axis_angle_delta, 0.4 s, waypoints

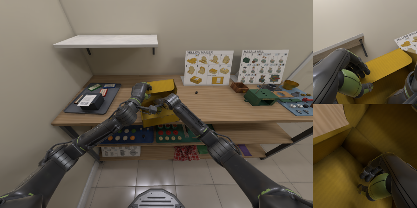R 591 -6 20, 10 5 -99, 91 41 11, 13, tips 15 33 125, 21 60 125, 4 61 126, -12 61 122, -28 63 109. L 571 39 199, 72 -34 -61, -65 -3 -76, 17, tips 14 -28 125, 21 -60 125, 4 -60 125, -12 -63 122, -27 -63 109. Base. Head 0 43. Camera 102 1 542, 73 0 -68, 0 -100 0

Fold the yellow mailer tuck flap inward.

right position: 0.0 -0.1 -0.6; rotation: -0.62 0.78 -0.05 0.4; gripper: 2.4; thumb: -0.1 -1.1 0.2; index: 0.0 0.0 0.0; middle: 0.0 0.0 0.0; ring: 0.0 0.0 0.0; little: 0.0 0.0 0.0
left position: 0.9 0.2 -0.7; rotation: -0.02 -0.99 0.12 1.0; gripper: 1.2; thumb: 0.1 -0.5 -0.1; index: 0.0 0.0 0.1; middle: 0.0 0.0 0.0; ring: 0.0 0.4 0.0; little: 0.0 0.0 0.0
base: 0.0 0.0 0.0
